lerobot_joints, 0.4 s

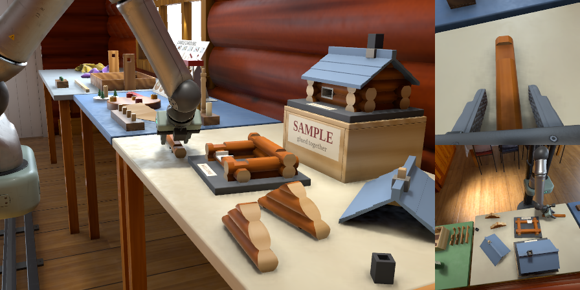R joints 24 34 12 119 -120 -51 -143, 498 59 25, 13 75 -65, 98 -18 0, 52. Torso joints 387. Base. Camera 116 -1075 317, 40 88 -25, 91 -41 1
{"j1.pos": 24.3, "j2.pos": 34.3, "j3.pos": 12.0, "j4.pos": 119.0, "j5.pos": -119.5, "j6.pos": -51.3, "j7.pos": -143.2, "grip.pos": 47, "t1.pos": 386.7, "forward.pos": 0.0, "left.pos": 0.0, "turn_left.pos": 0.0}

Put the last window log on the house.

{"j1.pos": 24.3, "j2.pos": 35.2, "j3.pos": 12.1, "j4.pos": 119.0, "j5.pos": -119.2, "j6.pos": -50.8, "j7.pos": -143.8, "grip.pos": 11, "t1.pos": 386.8, "forward.pos": 0.0, "left.pos": 0.2, "turn_left.pos": 0.0}
